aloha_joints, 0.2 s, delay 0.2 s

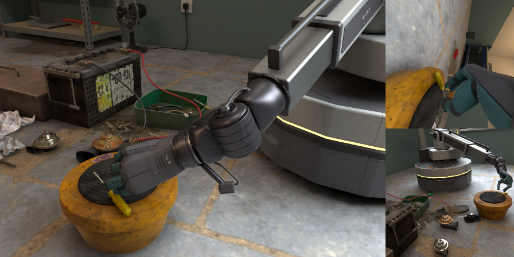R joints -29 70 161 -71 -48 26, 740 199 166, 34 -74 -58, 91 41 0, 24, tips 15 28 122, 24 67 123, 6 67 122, -9 31 78, -18 32 70. Torso joints 16. Camera 793 685 517, -31 -84 -45, -94 34 3
[-0.509, 1.219, 0.161, -1.232, -0.832, 0.457, 0.26, 0.015, 0.028, 0.122, 0.024, 0.067, 0.123, 0.006, 0.067, 0.122, -0.009, 0.031, 0.078, -0.018, 0.032, 0.070, 0.016]

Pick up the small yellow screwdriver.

[-0.543, 1.202, 0.182, -1.340, -0.897, 0.488, 0.26, 0.015, 0.027, 0.122, 0.024, 0.067, 0.123, 0.006, 0.068, 0.123, -0.009, 0.031, 0.078, -0.018, 0.033, 0.070, 0.016]
